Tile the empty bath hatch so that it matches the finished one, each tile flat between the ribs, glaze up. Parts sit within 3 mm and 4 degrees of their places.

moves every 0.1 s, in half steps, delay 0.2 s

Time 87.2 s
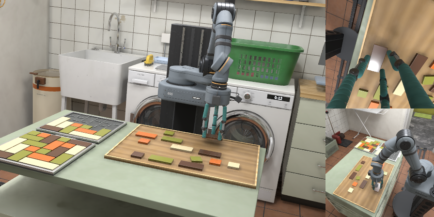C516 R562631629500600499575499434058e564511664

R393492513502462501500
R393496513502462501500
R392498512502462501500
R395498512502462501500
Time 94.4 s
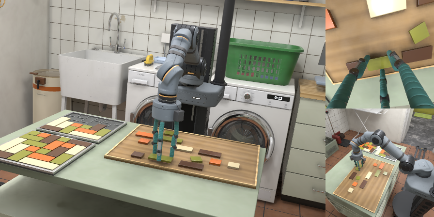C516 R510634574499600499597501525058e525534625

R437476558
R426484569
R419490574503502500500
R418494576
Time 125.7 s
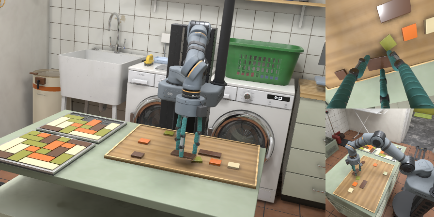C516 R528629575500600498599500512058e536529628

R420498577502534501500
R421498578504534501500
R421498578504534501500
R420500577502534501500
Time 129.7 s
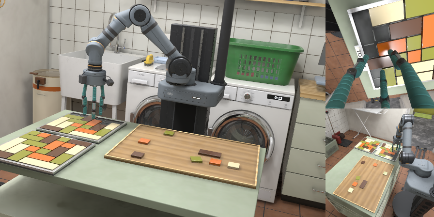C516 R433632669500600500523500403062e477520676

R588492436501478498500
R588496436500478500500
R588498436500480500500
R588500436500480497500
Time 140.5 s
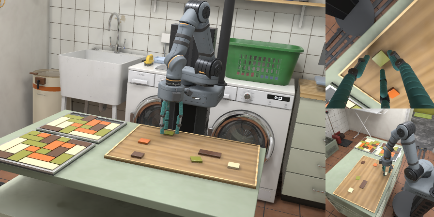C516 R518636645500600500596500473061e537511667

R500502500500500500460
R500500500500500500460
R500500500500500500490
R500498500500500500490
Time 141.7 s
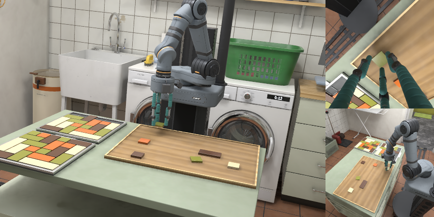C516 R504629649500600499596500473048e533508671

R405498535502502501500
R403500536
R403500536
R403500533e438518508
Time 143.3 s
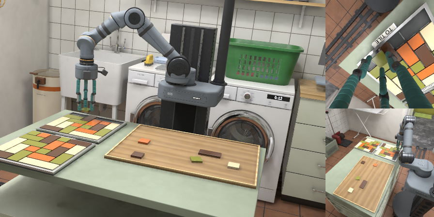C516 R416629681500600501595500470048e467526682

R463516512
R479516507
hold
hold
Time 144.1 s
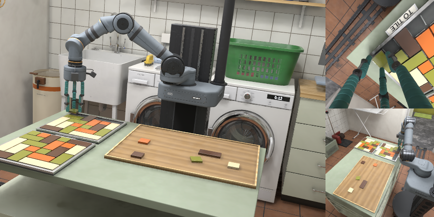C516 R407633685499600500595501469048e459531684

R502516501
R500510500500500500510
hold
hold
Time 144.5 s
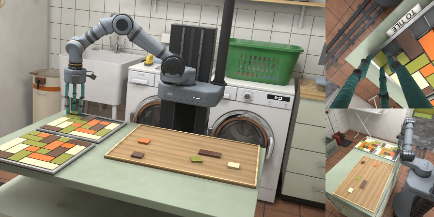C516 R407636685499600500596501471048e458533684

hold
R500498500
R504488498
R511476493500500500503
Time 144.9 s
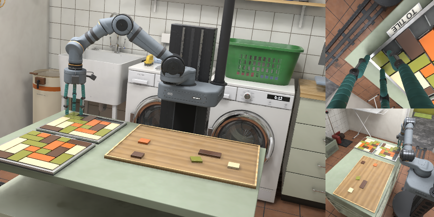C516 R407636685499600500596501471058e458533684

R527474478
R544476463
R562482447500498500500
R575488437
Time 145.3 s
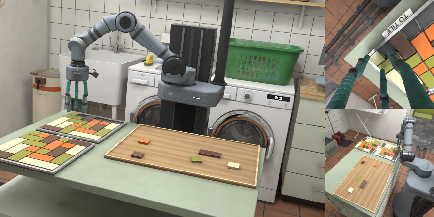C516 R411632682499600500596501471061e462530683

R583494433
R583496433e565484462
R583498433e564488464
R583498433500498497500e561486467
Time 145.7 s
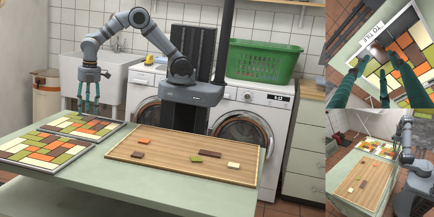C516 R430629666498600500596502471061e479523674

R583500433
R583500433
R584500431
R581500432
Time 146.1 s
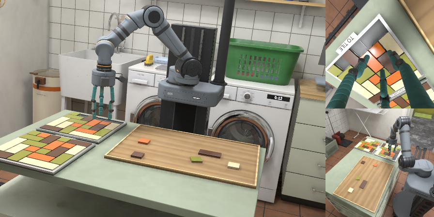C516 R446629653499600500596501472061e489520668

R581500432
R583500433500498500500
R582502434
R583502433
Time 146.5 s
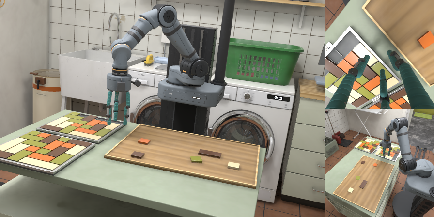C516 R464629638499600500596501472061e502518661

R581504432
R579508435
R566510445
R549512460498498499500
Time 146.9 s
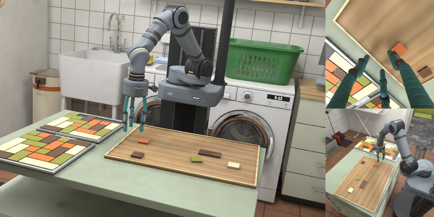C516 R482630623499600500596501473061e514518655

R530512475
R517510485
R508506493
hold
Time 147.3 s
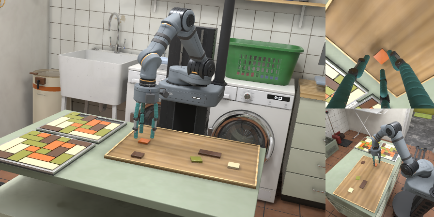C516 R491632615499600500596501474061e520520650

hold
hold
R497508500
R497518500
R497518500
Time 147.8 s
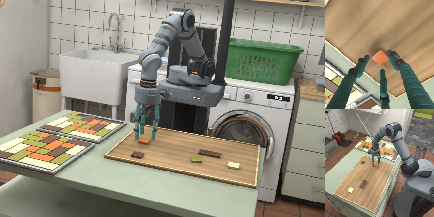C516 R492633614499600499596500474061e520520649

R499512502500500500460e500514497
R500506500500500500460
R502502501502500501460
R500502500502500501460
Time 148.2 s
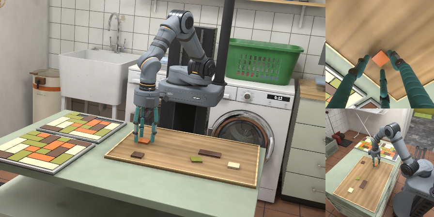C516 R491636614500600499596500474061e519522648

R500502500500500500460
R500502500500500500490
R499500502500500500490
R496486502500500500490
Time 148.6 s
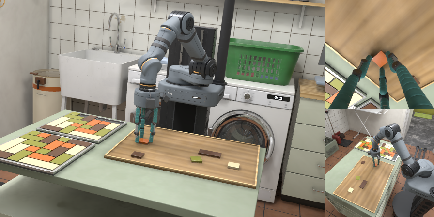C516 R492637615499600500596501474048e520523648

R489472507
R474466523
R459470539500502500500
R438478553
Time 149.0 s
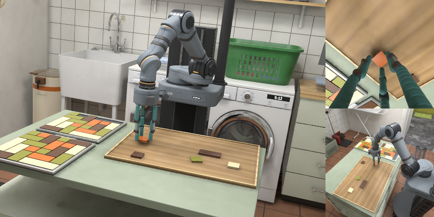C516 R490634615499600500597501474048e520521649

R426486566
R418492573501502498500
R418494573
R421498572500502500500
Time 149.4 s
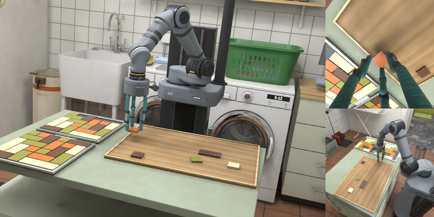C516 R478629627499600500596501473048e514517656

R421500572
R419500571502502501500
R419500571
R420500570
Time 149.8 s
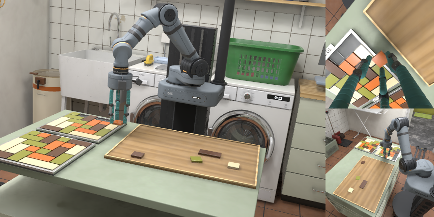C516 R460628643500600499596500472048e501517663

R421500572500502500500
R418502573e445518535
R418504573
R421506572500502503500
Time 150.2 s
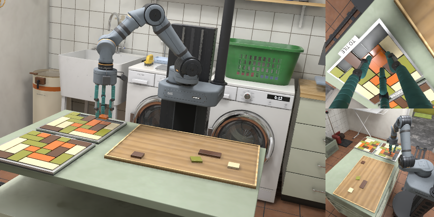C516 R443628658500600500596500471048e488519670

R424510568
R434514558
R451516543
R469516527502502501500
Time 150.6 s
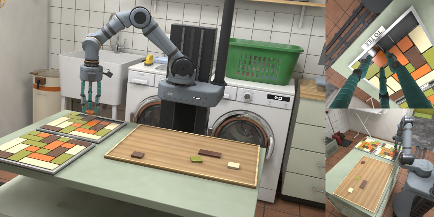C516 R425629674500600500595500470048e475524678

R485514513
R494508505
R499502502
hold
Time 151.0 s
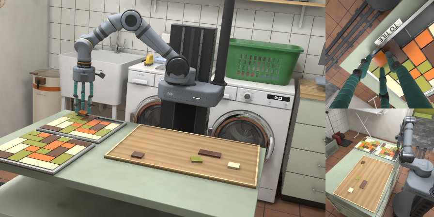C516 R418633681500600501595500469048e467527682

hold
hold
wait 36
R500508500500498497500
R500516500498498496500
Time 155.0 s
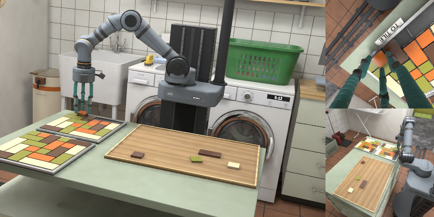C516 R417633681499600501595501469048e467527682

R500516500
R500510500498500499510
R500504500500500500500
R500502500
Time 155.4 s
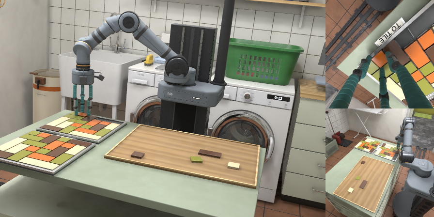C516 R417636681501600500595499470048e465529682

hold
R501498498
R505488497
R509476492500498500503
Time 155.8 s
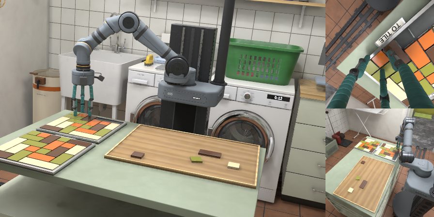C516 R417636681501600500595499470058e465529682

R526472480
R547478463500496500500
R565484446500494500500
R578488436500492500500
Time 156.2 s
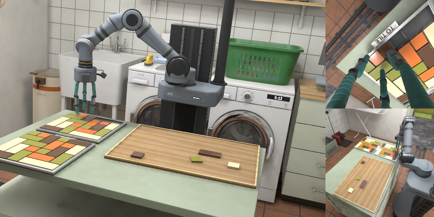C516 R421632678501600500596499471061e469526681

R583492433501492498500
R584494431501492498500
R584498431500492500500
R584500431500492500500
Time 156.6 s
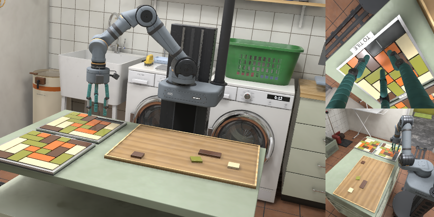C516 R439629664501600500597499477061e482521674

R584500431501492498500e566494468
R583500430500492497500
R585500430498492499500
R584500431500492500500
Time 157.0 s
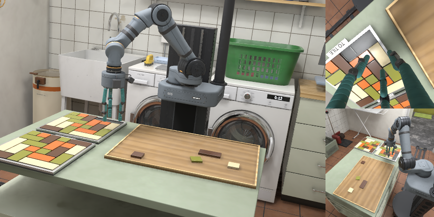C516 R457629649500600500598500483061e497518666

R584500431500492500500
R581500432500492500500
R584500431498492499500
R584500431498494499500
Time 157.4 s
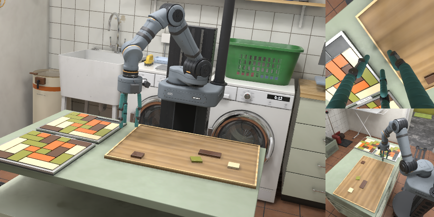C516 R476629633500600500599500488061e510517660

R584500431500492500500
R583500430500492500500
R583500430498492499500
R584500431498492499500
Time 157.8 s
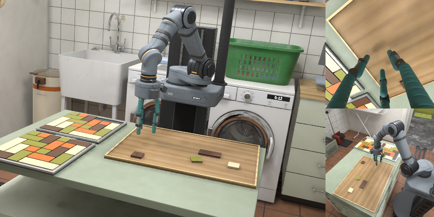C516 R496629616500600500600500495061e524517651

R584500431498492499500
R584500431498492499500
R583502430497492500500e551524471
R583504430497492500500
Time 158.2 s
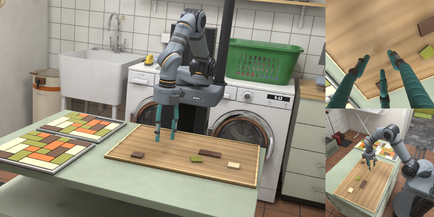C516 R513629603500600500600500500061e532519646

R586506432498492499500
R580508433498492499500
R564510444497494500500
R549510457497496500500
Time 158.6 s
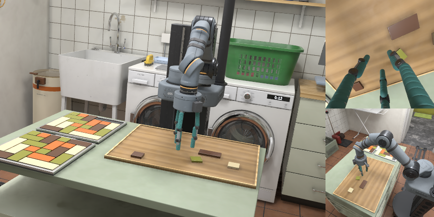C516 R533630586499600500600501507061e544527635

R531510473498496499500
R517512485
hold
R501502498
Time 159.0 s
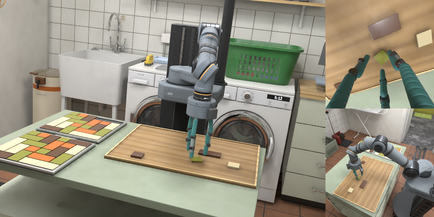C516 R541632579499600500600501509061e548531631

hold
hold
R498508499
R498516499
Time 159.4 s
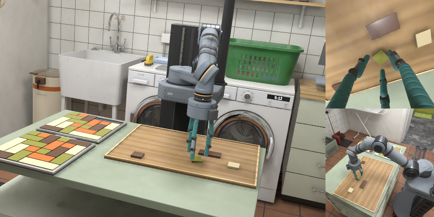C516 R541633579500600499600500509061e548532631

R500518500
R500512500500500500460
R500506500500500500460
R500504500500500500460
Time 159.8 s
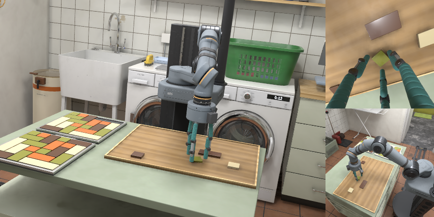C516 R541636579500600499600500509061e548533630

R500502500500500500460
R500500500500500500460
R500500500500500500490
R500498500500500500490
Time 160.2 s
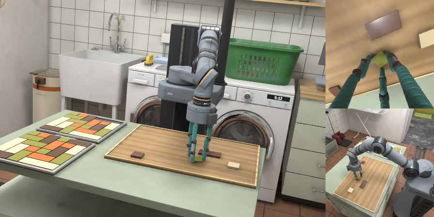C516 R541637579500600499600500509049e548534630

R498486503500500500490
R491470508
R473466525500502500500
R455470541500506500500
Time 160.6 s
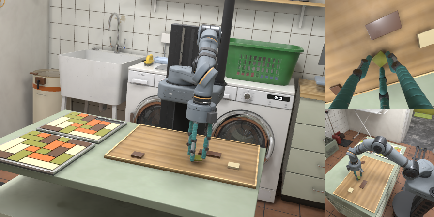C516 R541635579500600499600500509048e548533630

R437478558500508500500
R425484571502508501500
R420490577503510500500
R418494576503510500500
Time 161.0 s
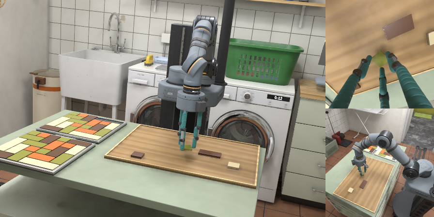C516 R530629589500600498600501505048e543525638

R418498576502508501500e464484540
R417500577502508501500
R418500576502510501500
R417500574503510500500
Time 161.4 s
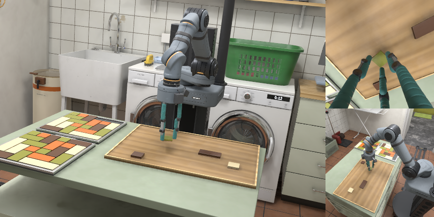C516 R512628606500600498600500498048e535519647

R418500576504510501500
R418500576502510501500
R418500576502510501500
R418500576502510501500
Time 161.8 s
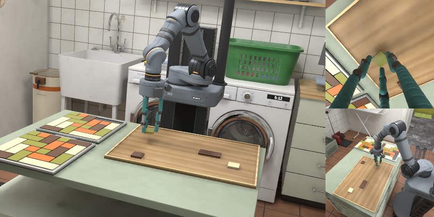C516 R494628623500600499600500491048e525515655

R418500576502508501500
R418500576502508501500
R418500576500510500500
R418500576500510500500
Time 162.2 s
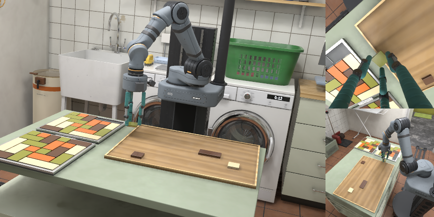C516 R476628640499600499599501484048e514514662

R418502576502510501500
R419504574502510501500e447516529
R418508576502510501500
R421510575502508501500
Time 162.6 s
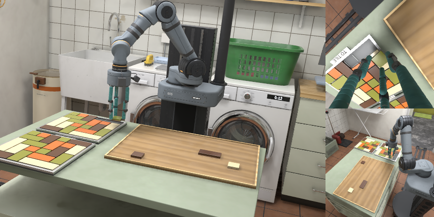C516 R458628656500600500597500477048e501514669

R432512561502508501500
R450516545500506500500
R471516528500504503500
R483516515500502503500
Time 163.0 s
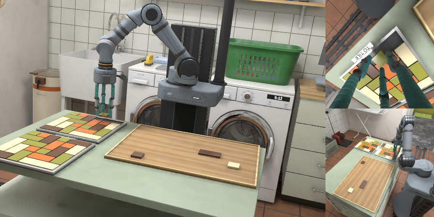C516 R442630671500600500596500470048e488519676

R494510505
hold
hold
hold
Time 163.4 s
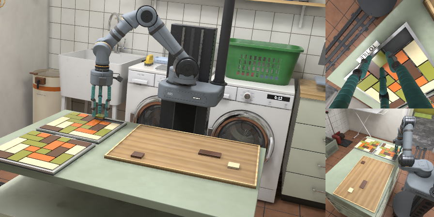C516 R439633674499600500595501469048e483521678

R502508501500502500500
R502516501500506500500
R501516498
R501510498500500500510
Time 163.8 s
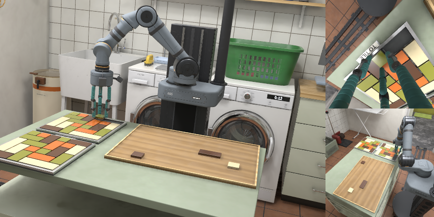C516 R439635674499600500595501467048e483522678

R500504500
R500502500
hold
R501498498
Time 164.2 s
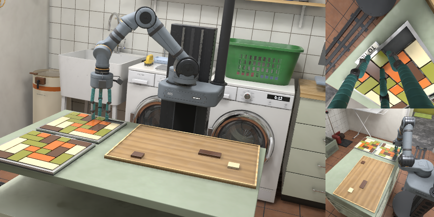C516 R439636674499600500595501467058e482522678

R504488498
R511476493500502500513
R528472481500504500500
R547476469500506500500
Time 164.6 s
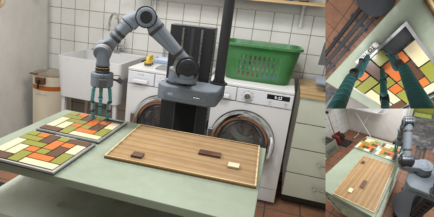C516 R439635674499600500594501467058e483522678

R567484456500508500500
R580488446500508500500
R586492442501510498500
R587496441500510497500
